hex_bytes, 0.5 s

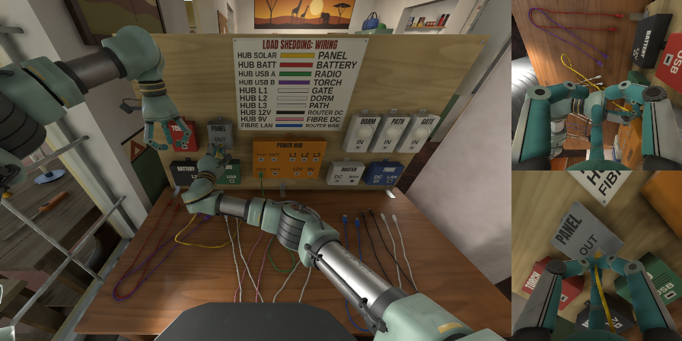R -146 325 582, 6 -11 99, 17 98 9, 0, tips 0 -10 144, 8 3 143, -5 3 142. L -257 249 468, 0 100 0, -50 0 87, 26, tips 0 21 133, 18 -10 133, -18 -10 132. Base. Head 0 36. Camera 609, 0 59 81, 100 0 0

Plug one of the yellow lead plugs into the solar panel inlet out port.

80D80577D800800800FF18008008008008008008008008007FA80A808800800800D0B800800800800800800800800800800800800800800
